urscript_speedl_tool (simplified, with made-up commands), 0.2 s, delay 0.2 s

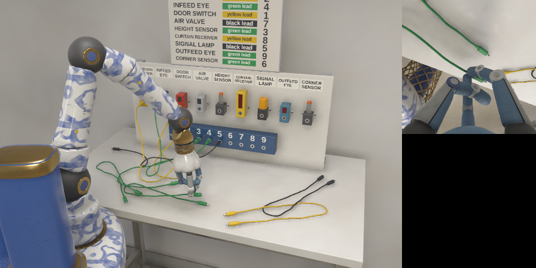R -50 712 1120, 9 100 -4, 94 -10 -34, 12, tips 0 28 100, 8 0 142, -8 0 142. Base. Camera 781, -1 41 91, 100 2 0

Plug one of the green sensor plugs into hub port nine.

speedl(in_tool([0.000, 0.000, 0.000, 0.00, 0.00, 0.00]), a=5)
rq_move(232)
set_thumb([0.000, 0.000, 0.000])
set_index([0.000, 0.000, 0.000])
set_middle([0.000, 0.000, 0.000])
set_base([-0.035, -0.098, 0.00])
